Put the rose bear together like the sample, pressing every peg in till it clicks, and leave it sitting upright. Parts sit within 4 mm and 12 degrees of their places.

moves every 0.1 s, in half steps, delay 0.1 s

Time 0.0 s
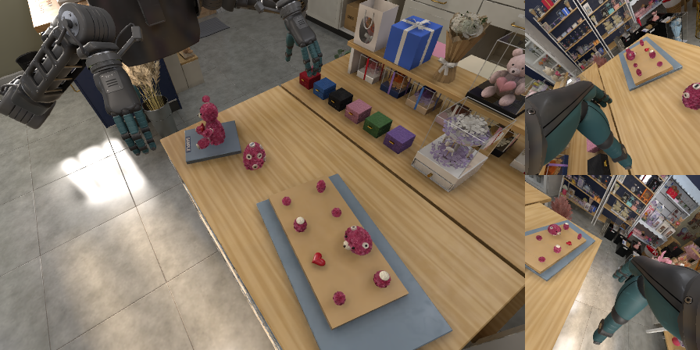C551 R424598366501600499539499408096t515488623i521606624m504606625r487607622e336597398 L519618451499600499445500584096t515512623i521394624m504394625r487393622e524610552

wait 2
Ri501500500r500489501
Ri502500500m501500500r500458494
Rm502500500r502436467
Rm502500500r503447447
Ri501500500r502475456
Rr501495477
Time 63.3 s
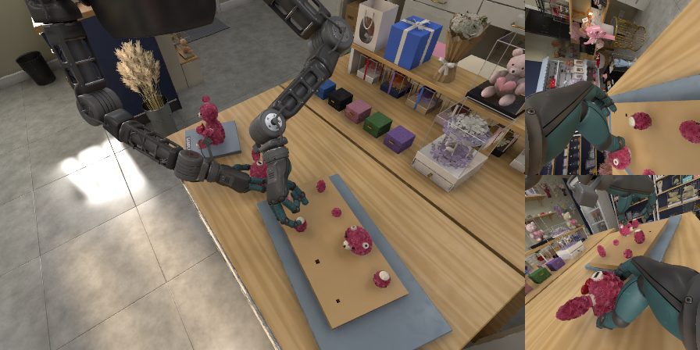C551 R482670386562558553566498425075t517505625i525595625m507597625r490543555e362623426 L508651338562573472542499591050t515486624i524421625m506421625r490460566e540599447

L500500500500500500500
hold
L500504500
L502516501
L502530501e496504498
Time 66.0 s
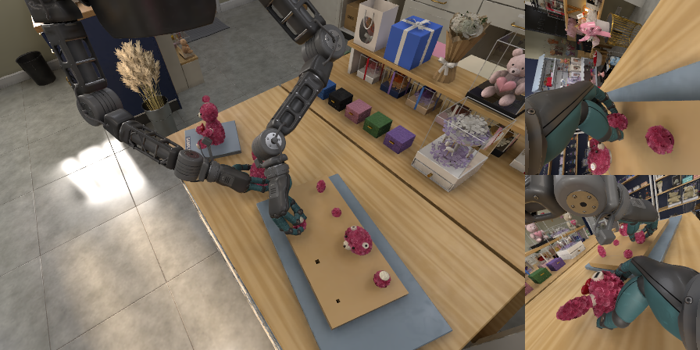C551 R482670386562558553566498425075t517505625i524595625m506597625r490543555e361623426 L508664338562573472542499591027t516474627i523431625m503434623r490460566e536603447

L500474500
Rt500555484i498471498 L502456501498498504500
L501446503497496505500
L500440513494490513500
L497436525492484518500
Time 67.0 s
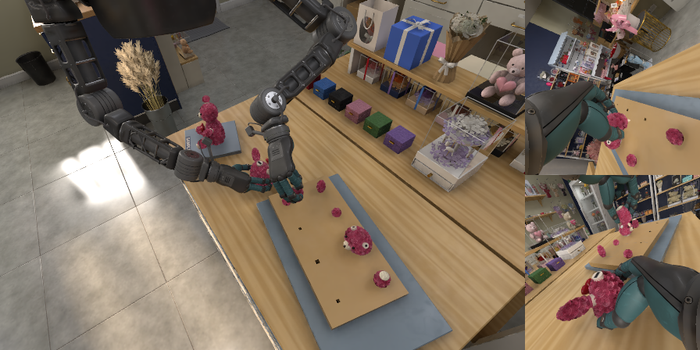C551 R482670386562558553566499424075t517505625i525595625m506597625r490543555e361623426 L507642352545586475517519597026t518473627i523430625m503435622r490460566e546595460

L495492564489476528500
L495496564489476528500
L494500566488476530500
L495504568487478529500
L493508567487478529500
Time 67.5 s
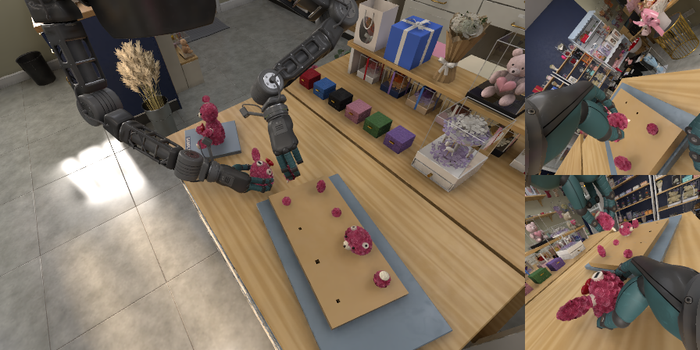C551 R482670386562558553566499424075t517505625i525595625m506597625r490543555e362623426 L506642368527592473490531595026t518473627i523430625m503435622r490460566e549591474

L492512565488476530500
L492514565488476530500e503478550
L492516565488476530500e504476548
L492518565487476529500
L493522563488476530500
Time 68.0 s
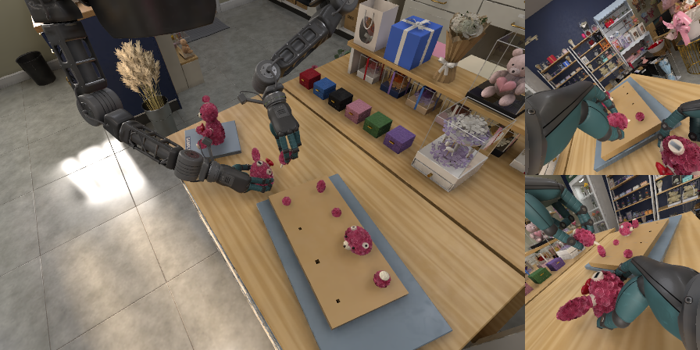C551 R482670386562558553566499424075t517505625i525595625m506597625r490543555e361623426 L503645385509594466462535586026t518473627i523430625m503435622r490460566e550585488

L491524562488476530500
Rt501554485i497471499 L492526560488476530500
L489528561487476529500e480494553
L489530557487476527500e477498551
L488532556488476530500e472500551
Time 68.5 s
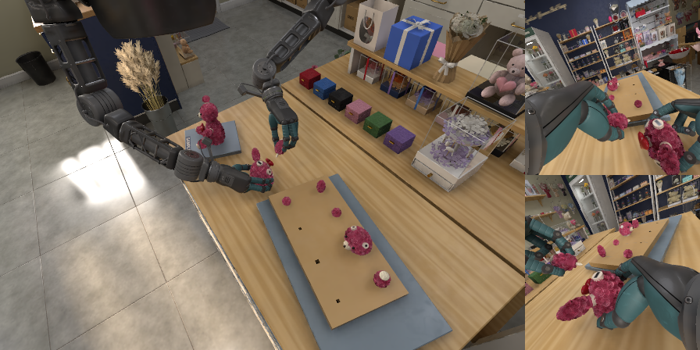C551 R482670386562558553566499424075t517505625i525595625m506597625r490543555e362623426 L501651399495590457439531573026t518473627i523430625m503435622r490460566e547583499

L487534553488476530500e467504553
L488536550488476530500e464506549
L486540544488476530500e459512545
Rt501555484 L484540539487476529500e457516542
L480544533487476529500
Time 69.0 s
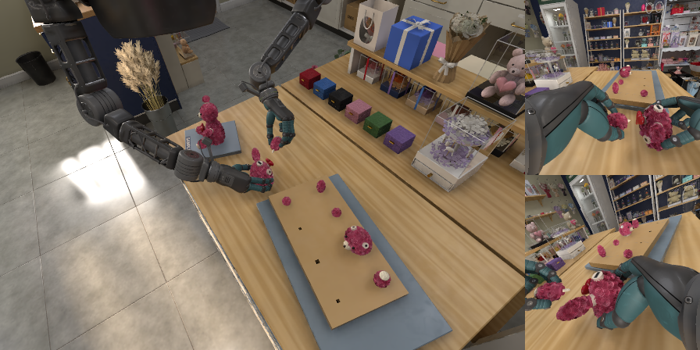C551 R482670386562558553566499425075t517505625i525595625m506597625r490543555e362623426 L496660412482581444417518553026t518473627i523430625m503435622r490460566e536585514

L480548524488478530500
L478552505488478530500
L476552489490478526500
L477544478492484518500
L484530477495490511500
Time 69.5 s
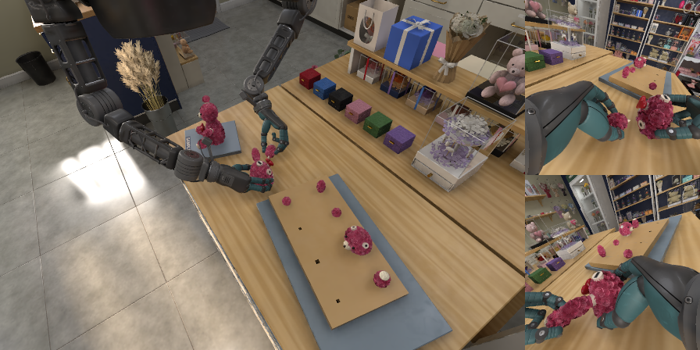C551 R482670386562558553566499424075t517506625i525595625m506597625r490543555e362623426 L490672412476570433407502536026t518473627i523430625m503435622r490460566e522596518

L494514484497496505500
hold
hold
hold
L500500500497508501500
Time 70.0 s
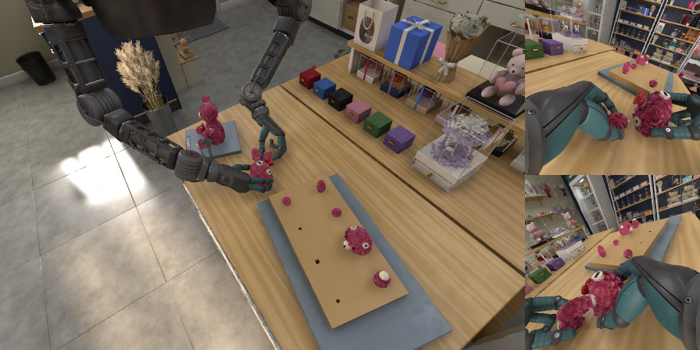C551 R482670386562558553566499424075t517506625i525595625m506597625r490543555e361623426 L489674410475569432406500534026t518473627i523430625m503435622r490460566e520598517

L501502498495514502500e529486489
L503504499492518503500
L501504498492518503500
L498502495495512502500
L497500488
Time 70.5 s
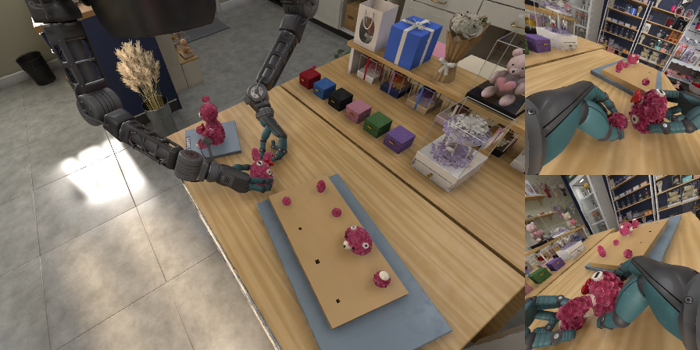C551 R482670386562558553566499424075t517505625i525595625m506597625r490543555e362622426 L489675410465564432411500546026t518473627i523430625m503435622r490460566e526595515

L494498484
L494500484
L495500487
L495500487
hold
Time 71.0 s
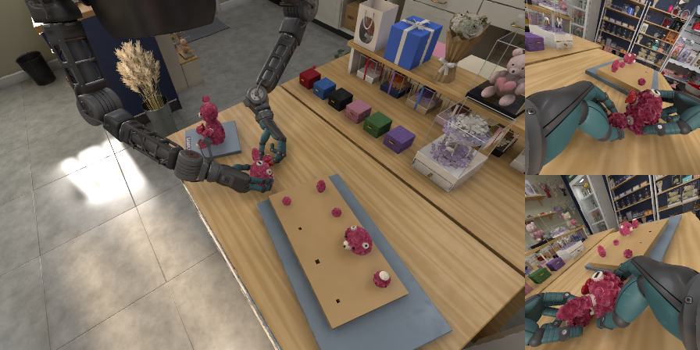C551 R482670386562558553566499424075t517505625i525595625m506597625r490543555e362622426 L488675406465564432411500546026t518473627i523430625m503435622r490460566e525597513

L497500497
hold
hold
R499506506 L498500495
R502506510 L497500492
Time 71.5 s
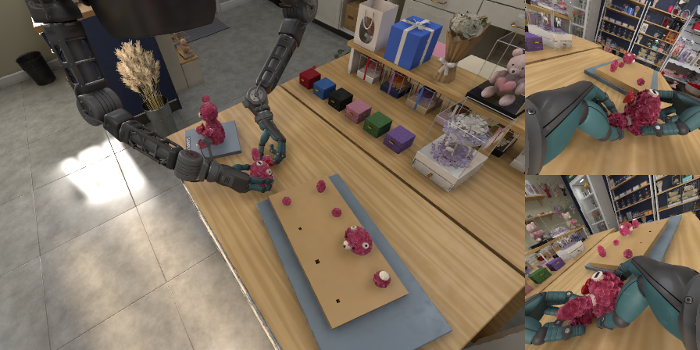C551 R482670386562558553565499424075t516506625i525595625m506597625r490543555e362622426 L487675405465564432411500546026t518473627i523430625m503435622r490460566e525598513

R503506512 L496500489
R503506517 L495498487
R506508520 L494498484
R507508523 L493498481
R509508528 L491498476
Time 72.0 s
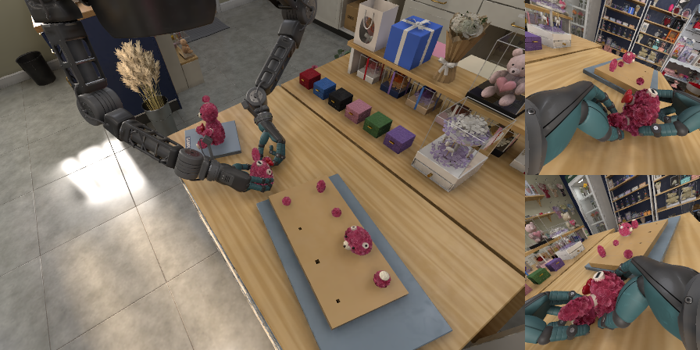C551 R482669387563558552565498424075t514506625i524595625m506598625r490543555e361623427 L487675404465565432411500545026t517474627i523431625m503435622r490460566e524599512

R510510531t505553485i498467498m500468495 L490496473
hold
L490496478
hold
hold
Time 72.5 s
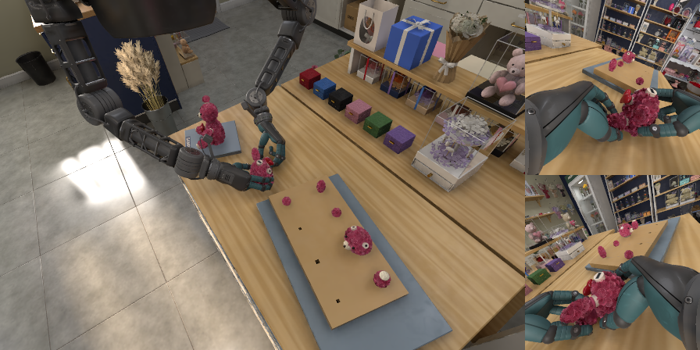C551 R482669387563559551564498423075t512507624i524596625m505598624r490543555e361623427 L487675403465565432411500545026t515474627i523431625m503435622r490460566e524600512

R508512530
R510512531 L490496478
L491496476
R509514533 L489496475
hold
hold
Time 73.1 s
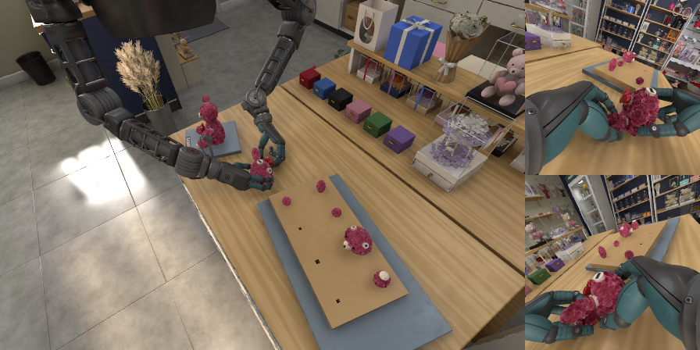C551 R482669387563559551564498423075t512507624i524596625m505599624r490543555e361623428 L487675403465565432411500545026t514474627i523431625m502435621r490460566e523600512

R504514515 L493498486t503479495i499509498m501508497
R497514501 L498500495t501500500i500501500m500501500
R497514497 L499502497t500502500i500498500m500498500
R498510499 L498502499t499504499i500496500m500496500
L497502501t499512498i500489500m500487502
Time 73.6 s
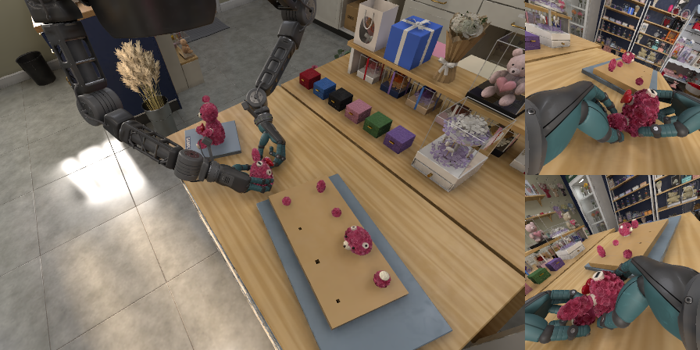C551 R482670386562558553565498424075t517506625i525595625m506597625r490543555e362622426 L487675403465564432411500546032t515477627i523429625m502433622r490460566e523600512

Rt501554485i497468498m500470496 L500502504t500515497i501482500m500479503
L505500513t500509498i501489500m503485503
L509500524t500502499i501498500m504495501e515484507
L514500537t500497500i500506500m503503501
Rt500554485i498468498 L518498543m502505500
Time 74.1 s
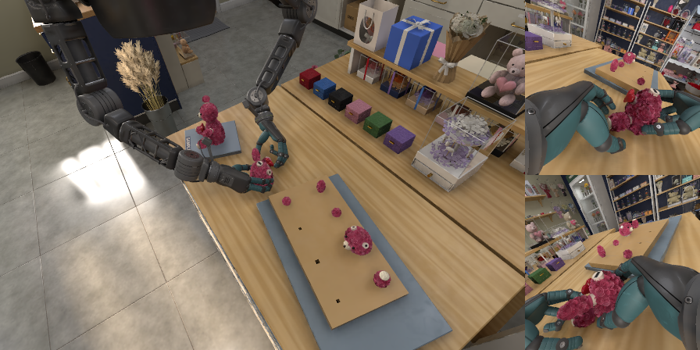C551 R482670386562558553566498424075t517506625i524595625m506597625r490543555e362623426 L488675407465564432411500546056t515488624i524417625m506417625r490460566e526597514

L521482540503504495500
L525466527506510487500m500502500
Rt499554484 L537450501511514481500
L545442474514518475500e573444465
L547440451513522473500e579448444
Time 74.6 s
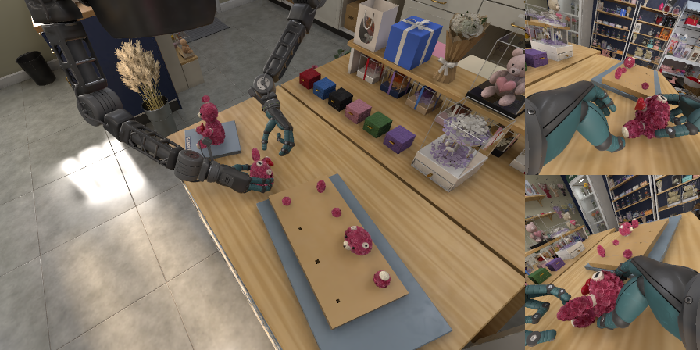C551 R482670386562558553565499424075t516506625i525595625m506597625r490543555e362623426 L497666411467572439416507554051t515486624i523420625m506421625r490460566e537584513

Rt499553485 L547444436513522471500e577452428
L548448425513522471500
L547450416513522471500
L547454412515522472500
L546458409515522472500e543460412
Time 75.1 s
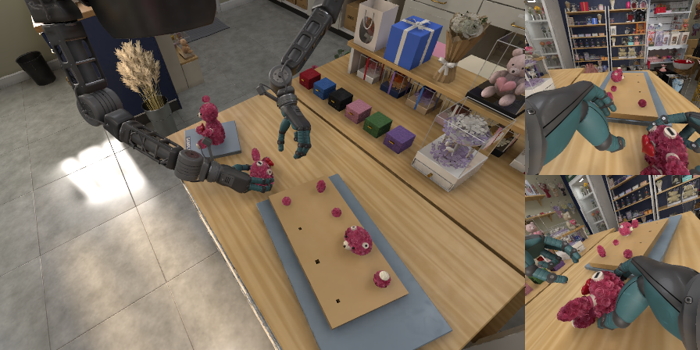C551 R482670386562558553565499424075t516506625i525595625m506597625r490543555e362623426 L508655394476585453430518569051t515486624i523420625m506421625r490460566e552575497

L547460407515522472500e530470421
L548464405513520471500e518488438
Rt498554485 L546466405513520471500
L547468403515522472500
L545470402515522472500
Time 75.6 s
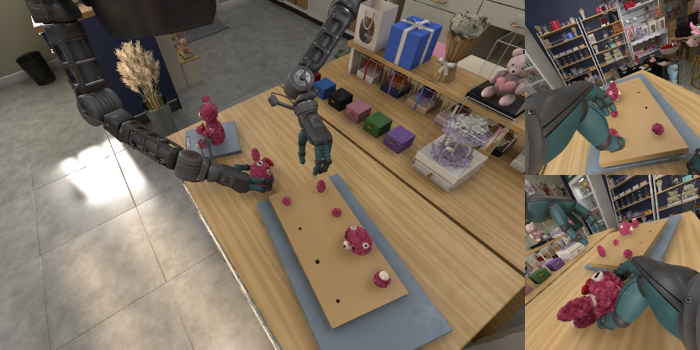C551 R482670386562558553565499424075t515506625i525595625m506597625r490543555e362623426 L521646370491594468450524583051t515486624i523420625m506421625r490460566e558570479

L544474399513522471500
L541478400513522471500
L542478398513522471500
L542480398513522471500
L541484398513522471500
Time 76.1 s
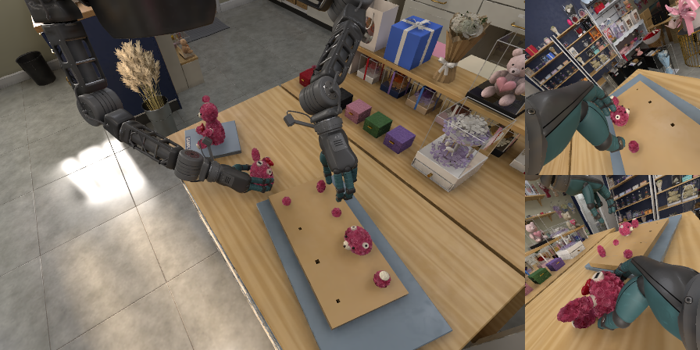C551 R482670386562558553565499424075t515506625i525595625m506597625r490543555e362623426 L532640345509598480473521594051t515486624i523420625m506421625r490460566e555580464

L541488398513522471500
L541492398513522471500
Rt497554485m500470496 L540500399514522469500
L538508403514522469500
L536520407513522471500e450492402
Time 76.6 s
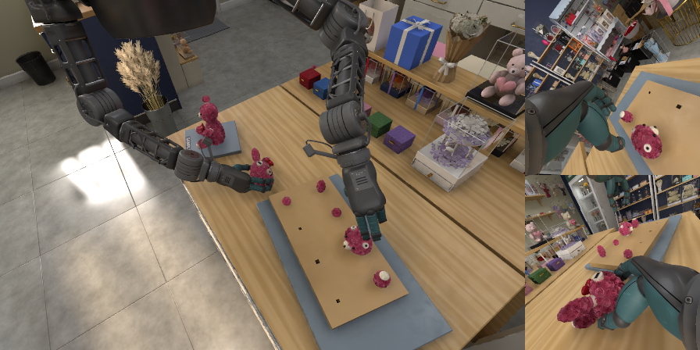C551 R482669386562558553565499424075t515505625i525594625m507597625r490543555e362623426 L543639319531595489497512599051t515486624i523420625m506421625r490460566e546586440

L535530415513522471500
L528544429513520473500
L520554447510516478500
L512552470505512485500
L506542487502506490500
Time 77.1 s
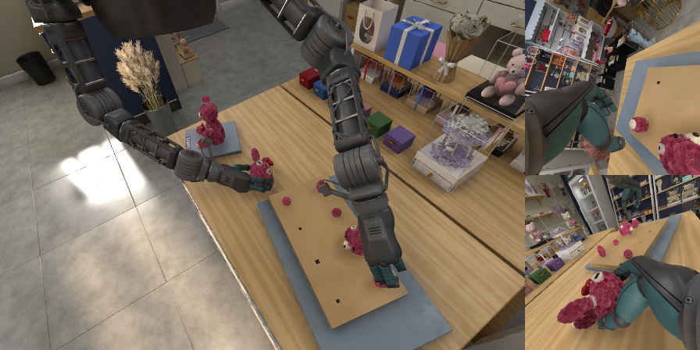C551 R482669386562558553565499424075t514505624i526594625m507597625r490543555e362622426 L551648301549587493515500599051t515486624i523420625m506421625r490460566e532584417

L503526499
L499510502501500498500
L501502503
hold
L500504500
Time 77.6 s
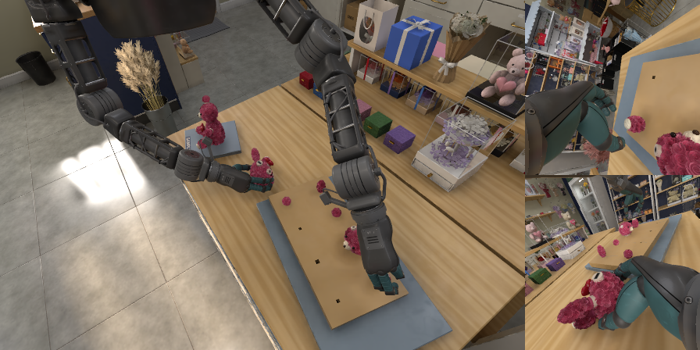C551 R482669386562558553565499424075t514505624i526594625m507597625r490543555e362622426 L551652300552585492517498598051t515486624i523420625m506421625r490460566e528585414

L500516500498500499500
R497510501499500502500 L500530500
L499546502
R497510501499500502500 L497550501499502497500
L499546502
